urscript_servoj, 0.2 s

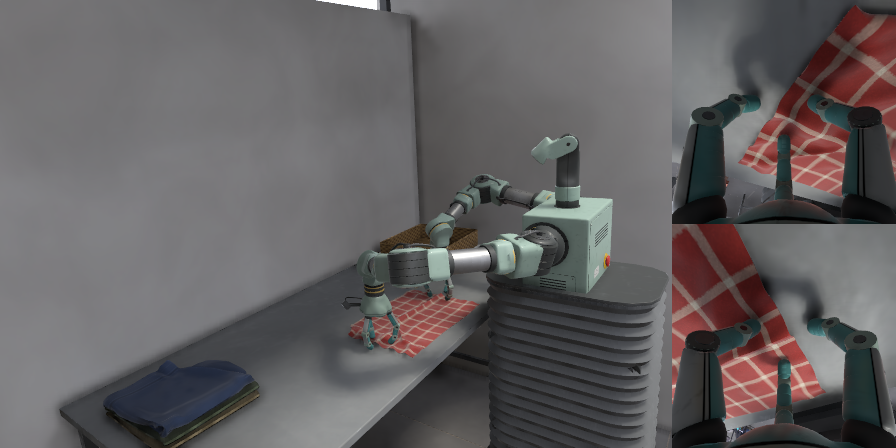R joints 102 15 -115 103 -105 79 31, 455 -28 797, 0 0 -100, -86 -52 0, 61, tips 0 -38 146, 33 19 147, -33 20 146. L joints 105 64 -118 107 -114 88 -13, 448 382 796, 0 0 -100, 88 -48 0, 61, tips 0 39 147, 33 -19 147, -33 -19 147. Torso joints 253. Base. Camera -368 1459 1492, 64 -73 -24, -76 -64 -8
servoj([1.7825, 0.2531, -2.0008, 1.7941, -1.8365, 1.3742, 0.5401]) # right
rq_move(146) # right
set_thumb([0.000, -0.038, 0.146]) # right
set_index([0.033, 0.019, 0.147]) # right
set_middle([-0.033, 0.020, 0.146]) # right
servoj([1.8264, 1.1149, -2.0619, 1.8636, -1.9907, 1.5316, -0.2291]) # left
rq_move(146) # left
set_thumb([0.000, 0.039, 0.147]) # left
set_index([0.033, -0.019, 0.147]) # left
set_middle([-0.033, -0.019, 0.147]) # left
set_torso([0.253])
set_base([0.000, 0.000, 0.0000])

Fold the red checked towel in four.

servoj([1.7724, 0.2492, -2.0045, 1.7965, -1.8467, 1.3678, 0.5515]) # right
set_index([0.033, 0.019, 0.146]) # right
set_middle([-0.033, 0.020, 0.147]) # right
servoj([1.8123, 1.1172, -2.0627, 1.8600, -1.9943, 1.5176, -0.2263]) # left
set_index([0.033, -0.020, 0.147]) # left
